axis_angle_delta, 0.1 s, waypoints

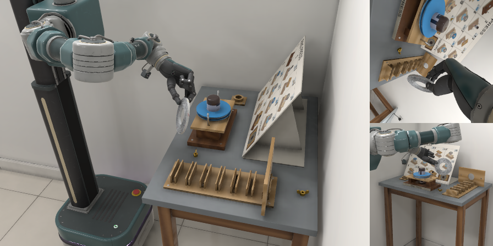R 502 -142 978, 37 -86 -36, 80 49 -35, 2, tips 15 37 124, 24 54 125, 7 53 126, -10 41 58, -21 40 52. Base. Camera 842 -1023 1540, -29 77 -56, 95 32 -5

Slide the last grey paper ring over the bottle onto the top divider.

position: -0.3 4.0 -0.2; rotation: -0.66 0.24 0.71 23.2; gripper: 0.0; thumb: 0.2 2.0 -0.8; index: -0.2 -0.9 -0.3; middle: -0.1 -1.2 -0.6; ring: -0.1 0.1 -0.1; little: 0.0 0.1 -0.1
base: 0.0 -0.1 0.0
